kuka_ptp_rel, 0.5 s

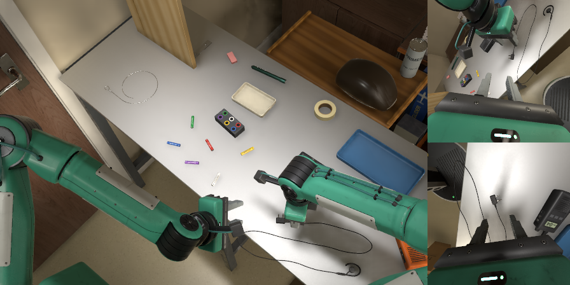R joints -34 123 27 130 105 -65 -25, 425 -322 64, -1 -1 -100, 98 -19 -1, 50. L joints 121 1 -97 124 -115 64 -144, 385 -181 167, 51 -46 -73, -81 4 -59, 35. Torso joints 579. Camera 19 -267 1149, 49 13 -86, 6 -99 -12

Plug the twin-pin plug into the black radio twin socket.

R: PTP_REL {A1 -2.64, A2 1.82, A3 1.06, A4 1.00, A5 -1.48, A6 2.39, A7 -2.36}
L: PTP_REL {A1 -0.58, A2 -1.83, A3 -1.51, A4 2.13, A5 -6.65, A6 -2.27, A7 -2.55}
